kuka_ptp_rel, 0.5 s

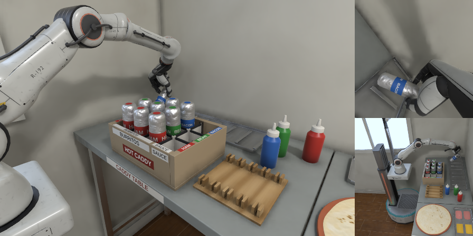R joints -10 47 57 25 63 -126, 831 257 991, 42 1 -91, -2 100 0, 25, tips 22 33 176, 22 99 178, 9 61 92, -14 58 83, -30 58 75. Torso joints 502. Base. Camera 96 -541 1263, 67 64 -36, 69 -73 -1

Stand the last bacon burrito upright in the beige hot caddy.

PTP_REL {A1 0.77, A2 -15.13, A3 14.19, A4 -0.54, A5 -3.18, A6 5.01}
GRIP(11.0)
SET_middle({middle_x 0.0, middle_y 2.3, middle_z -2.2})
SET_ring({ring_x 0.4, ring_y 1.9, ring_z -1.6})
SET_little({little_x -0.3, little_y 0.5, little_z -1.0})
